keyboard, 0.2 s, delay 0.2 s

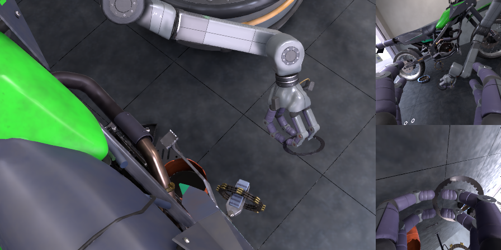R 178 1366 586, 9 79 -60, 65 -50 -57, 11, tips 22 -16 155, 22 14 156, -22 13 156, -22 -15 156. L 399 991 897, -67 7 -74, -67 37 64, 151, tips 22 88 176, 22 -88 176, -22 -88 176, -22 88 176. Camera 1488, -7 90 43, 100 8 0

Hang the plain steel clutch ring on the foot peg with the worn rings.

R> a12 r11 s12 k6 e5 l3 x11
